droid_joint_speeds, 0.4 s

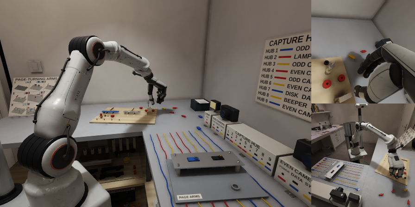R joints -19 27 77 -37 53 26, 763 203 99, -1 0 -100, 99 -15 -1, 33, tips 21 40 176, 33 94 178, 9 94 178, -14 57 94, -30 56 85. Torso joints 333. Base. Camera -17 -500 380, 71 65 -27, 67 -74 0

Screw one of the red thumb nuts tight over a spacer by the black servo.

[-0.15, 0.19, -0.09, -0.21, 0.03, 0.37, 0.75, 0.000, 0.000, 0.000, 0.000, 0.000, 0.000, 0.000, 0.000, 0.000, 0.000, 0.000, 0.000, 0.000, 0.000, 0.000, 0.000, 0.000, 0.000, 0.000]
